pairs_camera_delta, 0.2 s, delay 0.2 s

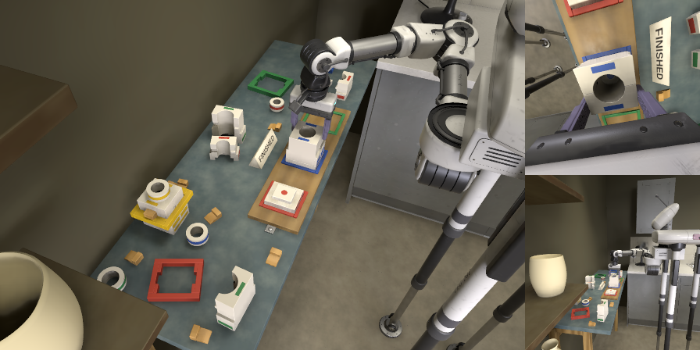R 128 -121 1092, 1 67 74, -92 -28 26, 76. Base. Camera 830, 0 -67 -74

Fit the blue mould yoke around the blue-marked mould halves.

position x=+0 y=+0 z=+0 rotation rx=-0.1 ry=+0.0 rz=+0.0 grip=+16 | base forward=+0 left=+0 turn_left=+0.0
